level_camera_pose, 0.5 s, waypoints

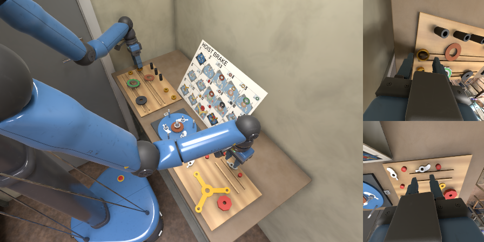R 190 710 334, 0 100 0, 59 0 -81, 32. L -268 739 974, 14 97 -20, 50 -24 -83, 52. Base. Camera 790, -1 80 60, 100 1 0
R547677334500600500559500419032 L433685493514597480550476417052 B500500500

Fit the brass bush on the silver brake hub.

R548677334500600500559500419033 L433690493514597480550476417048
